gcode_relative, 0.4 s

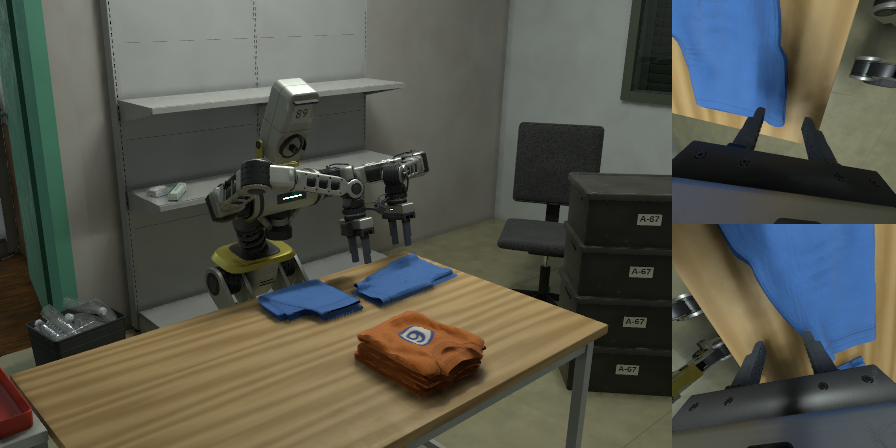R 443 -5 64, 24 -1 -97, 96 -14 24, 53. L 420 191 67, 21 -1 -98, -97 13 -21, 52. Base. Camera 1819 -1320 778, -71 63 -30, 66 75 0

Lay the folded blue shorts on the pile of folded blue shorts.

T1 G91 G1 X2.7 Y9.7 Z3.1 A3.0 B0.1 C-11.7 S52.6
T2 G91 G1 X30.3 Y-1.6 Z7.4 A1.7 B3.1 C-11.9 S52.3
